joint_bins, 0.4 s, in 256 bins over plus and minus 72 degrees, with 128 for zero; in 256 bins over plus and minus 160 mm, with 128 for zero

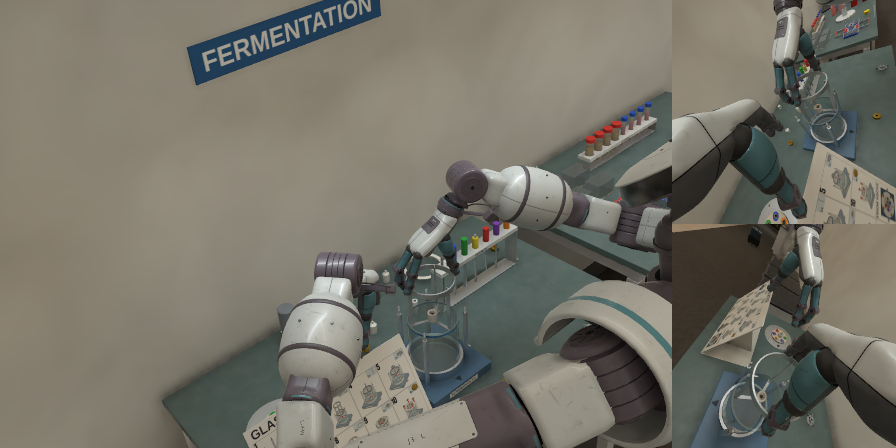R joints 65 32 -48 107 73 -80 -17, 634 -3 309, 1 0 -100, 25 97 0, 112, tips 22 -8 154, 29 124 155, 5 123 155. L joints 68 62 -53 119 76 -65 2, 610 211 328, 1 1 -100, -67 74 0, 119, tips 22 14 152, 30 -130 154, 6 -130 154. Torso joints 542. Base. Camera -360 892 1378, 70 -46 -55, -61 -79 -12

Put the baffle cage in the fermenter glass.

125 128 127 127 126 131 126 206 128 128 128 128 128 128 128 128 128 128 128 128 128 128 128 128 255 128 128 128 128 128 128 128 128 128 128 128 128 128
